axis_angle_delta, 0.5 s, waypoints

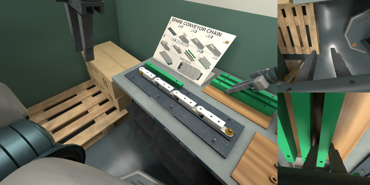R 759 -228 31, 20 46 -87, -92 40 0, 25. L 339 307 345, -5 22 -98, -34 -92 -19, 40. Base. Head 26 48. Camera 126 34 514, 61 29 -74, 43 -90 0

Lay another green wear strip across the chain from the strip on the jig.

right position: -2.9 0.6 3.8; rotation: -0.72 0.46 0.53 2.5; gripper: 0.0
left position: 0.0 0.0 0.0; rotation: -1.00 0.09 -0.04 0.1
base: 0.0 0.0 0.0
